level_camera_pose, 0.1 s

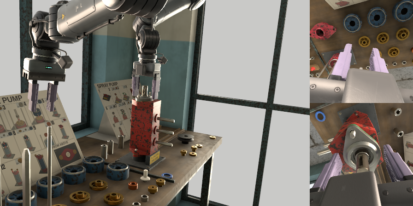R -26 182 1135, -1 100 1, -83 -1 55, 80. L -291 176 783, -9 100 -1, 76 7 64, 36. Base. Camera 452, 1 18 98, 100 -7 0
R494546534499600501417499555080 L427544446491600499576507564036 B500500500

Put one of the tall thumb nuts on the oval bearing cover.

R493537534499600501417499555080
